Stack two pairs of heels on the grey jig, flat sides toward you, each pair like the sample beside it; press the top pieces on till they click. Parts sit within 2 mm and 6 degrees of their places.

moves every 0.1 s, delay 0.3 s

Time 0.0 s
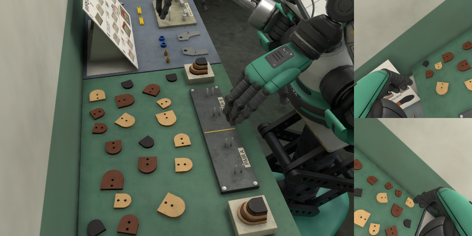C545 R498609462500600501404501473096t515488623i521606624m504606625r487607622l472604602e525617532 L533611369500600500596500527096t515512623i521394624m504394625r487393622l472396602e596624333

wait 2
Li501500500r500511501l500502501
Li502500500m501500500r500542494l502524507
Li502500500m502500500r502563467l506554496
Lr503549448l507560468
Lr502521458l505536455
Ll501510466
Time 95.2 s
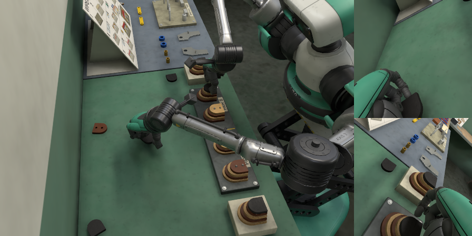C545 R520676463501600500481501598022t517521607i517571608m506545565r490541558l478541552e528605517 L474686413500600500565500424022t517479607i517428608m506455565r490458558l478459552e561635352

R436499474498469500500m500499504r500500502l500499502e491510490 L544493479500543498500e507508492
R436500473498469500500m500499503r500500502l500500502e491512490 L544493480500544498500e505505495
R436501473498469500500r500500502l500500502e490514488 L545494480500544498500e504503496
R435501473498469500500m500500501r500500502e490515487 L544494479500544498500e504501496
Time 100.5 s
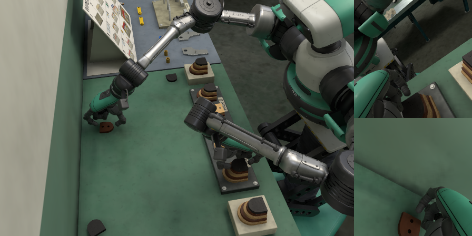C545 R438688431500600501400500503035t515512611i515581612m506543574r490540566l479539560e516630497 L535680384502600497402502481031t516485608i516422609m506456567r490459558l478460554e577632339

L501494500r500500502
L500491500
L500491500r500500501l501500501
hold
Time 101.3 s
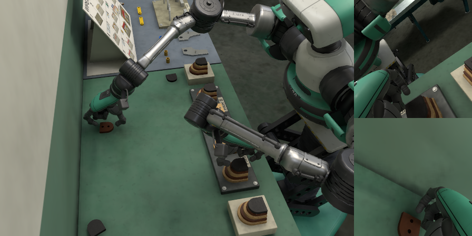C545 R438688431500600501400500503035t515512611i515581612m506543574r490540566l479539560e516630497 L535677384502600497402502481033t516486609i516420610m506457574r490460566l478460558e577631339

Lt501488498i501511498
Lt501488498i501511498
L501499500t501490499i501510500
Li501505500
Lt501496500i501505500
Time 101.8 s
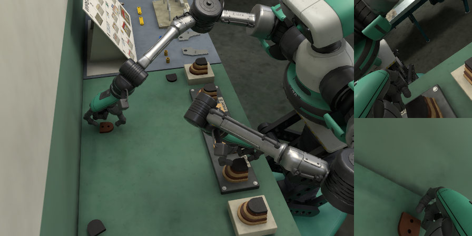C545 R438688431500600501400500503035t515512611i515581612m506543574r490540566l479539560e516630497 L535677384502600497402502481021t517478607i517428608m506457574r490460566l479461559e577631340

Lt500499500i500501500
Lt500502499i501505498m500500499r500500499
Lt500502500i500501500m500500501r500500501
Lt500500499i500501500m500500501r500500501
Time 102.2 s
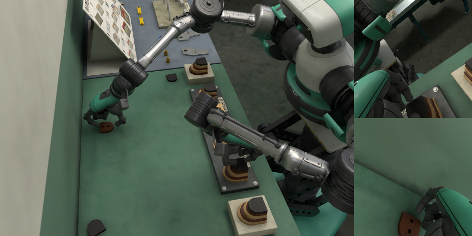C545 R438688431500600501400500503035t515512611i515581612m506543574r490540566l479539560e516630497 L535677384502600497402502481008t518470606i518436608m506457574r490460566l479461559e577631339

Lt500493498i500505498m500500499r500500498l500500499
Lt500499500i500499500m500499500r500500499l500500501
L500500500t500498500i500501500l500501500
L500501500t500501502i500497502m500500501r500500501l500500501e501498500
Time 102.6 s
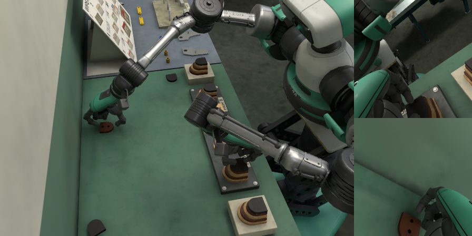C545 R438688431500600501400500503035t515512611i515581612m506543574r490540566l479539560e516630497 L535677384502600497402502481008t518471606i518438607m506457574r490460566l479461559e577631339

L500502500t500500501e501498500
L500503500e501498500
L500506500
L500508500i499500500
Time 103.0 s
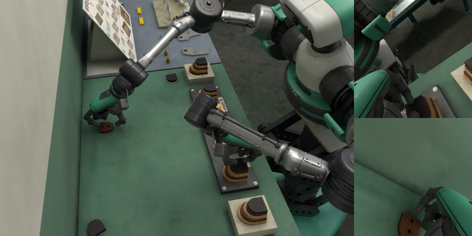C545 R438688431500600501400500503035t515512611i515581612m506543574r490540566l479539560e516630497 L535677384502600497402502481006t518468606i518438608m506456574r490460566l478461560e577631340

L500508500
hold
L500503500
L500499500t500501501
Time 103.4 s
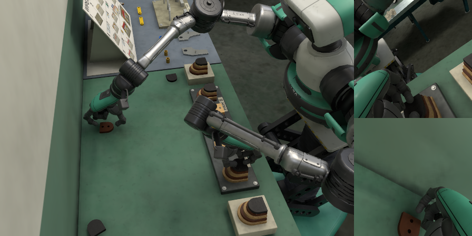C545 R438688431500600501400500503035t515512611i515581612m506543574r490540566l479539560e516630497 L535679384502600497402502481006t517468606i518438607m506457574r490460566l478461560e577631339

L500496500
L500493500i500499501
L501493501
L501496501
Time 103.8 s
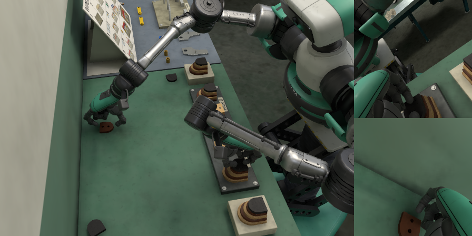C545 R438688431500600501400500503035t515512611i515581612m506543574r490540566l479539560e516630497 L535679384502600497402502481007t517469606i518438608m506457574r490460566l478461560e577631339

hold
hold
Lt500502500i500498500
L500499500t500508500i499492499
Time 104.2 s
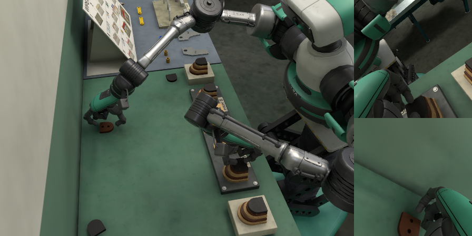C545 R438688431500600501400500503035t515512611i515581612m506543574r490540566l479539560e516630497 L535677384502600497402502481007t517469607i518437608m506457574r490460566l478461560e577631340

Lt499512500i498487499
Lt498514502i498486501
hold
hold
hold
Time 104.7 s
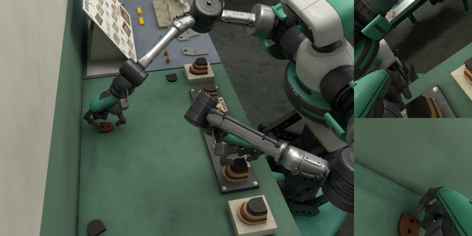C545 R438688431500600501400500503035t515512611i515581612m506543574r490540566l479539560e516630497 L535677384502600497402502481023t517479607i517427608m506457574r490460566l478461560e577631340

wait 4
L501501500
L501503500
L500506500
L500508500
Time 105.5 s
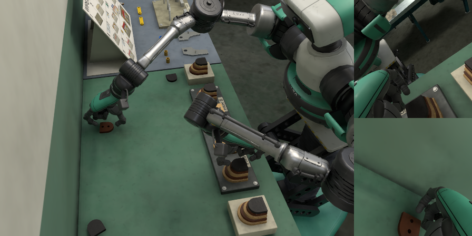C545 R438688431500600501400500503035t515512611i515581612m506543574r490540566l479539560e516630497 L535677384502600497402502481033t516486609i516420609m506457574r490460566l478461560e577631340

L500507500
L500505500
hold
hold
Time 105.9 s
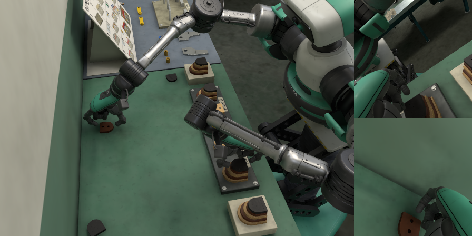C545 R438688431500600501400500503035t515512611i515581612m506543574r490540566l479539560e516630497 L535679384502600497402502481033t516486609i516420609m506457574r490460566l478461560e577632339

hold
Lt501495498i501505499
hold
L500500500
Lt500496499i500505499
